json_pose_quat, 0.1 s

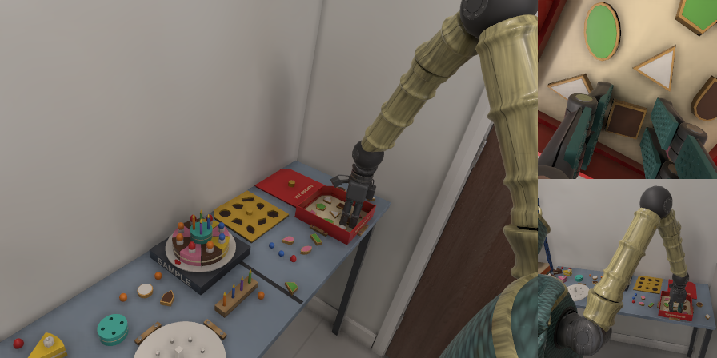R 563 -509 27, 0 0 -100, 32 -95 0, 38. Base. Camera 225 387 714, 51 -67 -53, -75 -65 10
{"arm": {"position": [0.563, -0.509, 0.027], "rotation": [0.000, -0.987, -0.161, -0.001], "gripper": 0.038}, "base": [0.000, 0.000, 0.000]}

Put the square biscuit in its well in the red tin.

{"arm": {"position": [0.563, -0.509, 0.030], "rotation": [0.001, -0.987, -0.160, -0.001]}}
